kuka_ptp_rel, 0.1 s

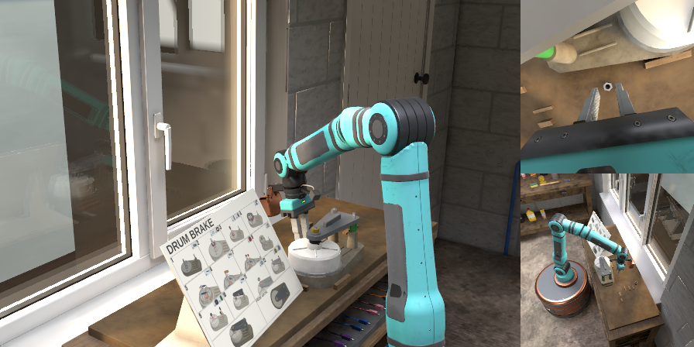R joints 30 8 111 -6 72 -25, 562 -310 779, -20 1 -98, 5 100 0, 29. Base. Camera -388 1252 1564, 55 -78 -31, -82 -58 1

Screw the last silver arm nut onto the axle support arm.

; hold
